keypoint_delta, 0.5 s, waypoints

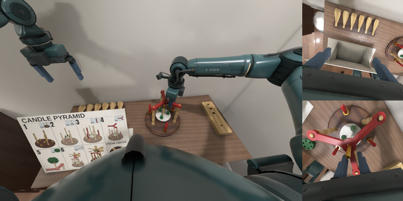R 107 407 351, 0 100 0, 41 0 91, 26. L -356 247 349, 0 100 -1, 99 0 12, 110. Base. Head -7 48. Camera 605, 0 74 67, 100 0 0

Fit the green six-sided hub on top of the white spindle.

R500489500498500496502500504 L500500500
